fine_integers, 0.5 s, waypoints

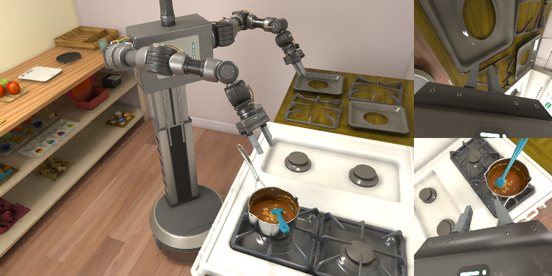R 737 86 1262, 61 19 -77, 30 -95 0, 50. L 132 711 1138, 50 30 -81, 80 20 56, 20. Base. Camera 1503 -438 1988, -75 30 -60, 41 91 -5
73733,8616,126205,-28270,-4333,-10279,4958,13167,71109,113769,16593,22386,8208,1952,0,0,0

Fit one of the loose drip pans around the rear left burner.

73727,8564,126217,-28222,-4450,-10273,4958,3987,73210,110451,10558,25425,8783,1951,-15,0,4
